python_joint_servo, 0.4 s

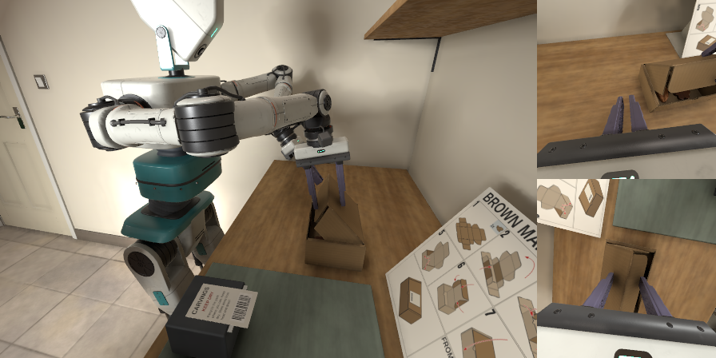R joints 97 22 -94 91 -94 84 152, 522 -60 152, 21 1 -98, -97 -13 -21, 59. L joints 109 46 -125 135 -140 64 106, 473 155 118, 64 -10 -76, -3 -99 11, 14. Torso joints 389. Base. Camera 540 -683 493, -26 87 -41, 96 28 -1
right.servo_j([1.696, 0.377, -1.636, 1.587, -1.643, 1.464, 2.659])
right.gripper.move(0.059)
left.servo_j([1.902, 0.806, -2.173, 2.357, -2.447, 1.115, 1.857])
left.gripper.move(0.014)
torso.move(0.389)
base.move(0.000, 0.000, 0.000)

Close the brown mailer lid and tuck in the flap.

right.servo_j([1.674, 0.435, -1.698, 1.802, -1.844, 1.383, 2.842])
right.gripper.move(0.054)
left.servo_j([2.036, 0.871, -2.151, 2.097, -1.840, 0.868, 1.334])
left.gripper.move(0.010)
